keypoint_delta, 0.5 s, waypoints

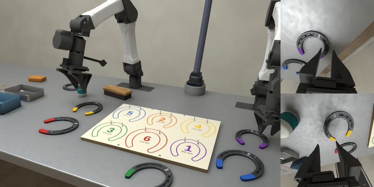R -246 333 953, -17 96 -21, 76 0 -65, 52. L 409 389 691, -1 99 -12, 99 -1 -11, 34. Camera 404, 0 35 94, 100 -1 0

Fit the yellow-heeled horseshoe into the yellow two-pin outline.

R499535500512500495494500510 L511424514539502507458502516
